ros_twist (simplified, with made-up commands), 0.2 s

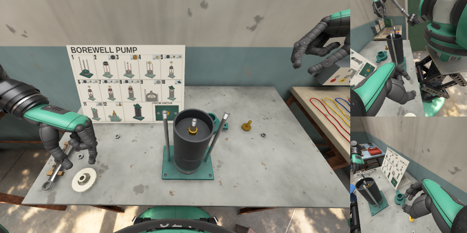R 402 -292 315, -30 45 -84, 82 57 1, 16, tips 16 31 124, 24 62 126, 6 63 125, -10 40 66, -21 39 60. L 237 214 177, -56 -13 -82, -22 98 -1, 20, tips 15 -23 125, 15 -71 126, 6 -43 74, -10 -40 66, -21 -39 60. Base. Head 0 45. Camera 123 -1 474, 63 0 -77, 0 -100 0

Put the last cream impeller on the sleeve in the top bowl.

right_twist: {linear: {x: 0.000, y: 0.000, z: 0.000}, angular: {x: 0.00, y: 0.00, z: 0.00}}
right_gripper: {position: 0.016}
right_thumb: {thumb_x: 0.000, thumb_y: 0.000, thumb_z: 0.000}
right_index: {index_x: 0.000, index_y: 0.000, index_z: 0.000}
right_middle: {middle_x: 0.000, middle_y: 0.000, middle_z: 0.000}
right_ring: {ring_x: 0.000, ring_y: 0.000, ring_z: 0.000}
right_little: {little_x: 0.000, little_y: 0.000, little_z: 0.000}
left_twist: {linear: {x: 0.013, y: 0.140, z: -0.193}, angular: {x: 0.02, y: -0.05, z: -0.05}}
left_gripper: {position: 0.020}
left_thumb: {thumb_x: 0.000, thumb_y: 0.000, thumb_z: 0.000}
left_index: {index_x: 0.000, index_y: 0.000, index_z: 0.000}
left_middle: {middle_x: 0.000, middle_y: 0.000, middle_z: 0.000}
left_ring: {ring_x: 0.000, ring_y: 0.000, ring_z: 0.000}
left_little: {little_x: 0.000, little_y: 0.000, little_z: 0.000}
cmd_vel: {linear: {x: 0.000, y: 0.000}, angular: {z: 0.00}}
head: {pan: 0.00, tilt: 0.00}
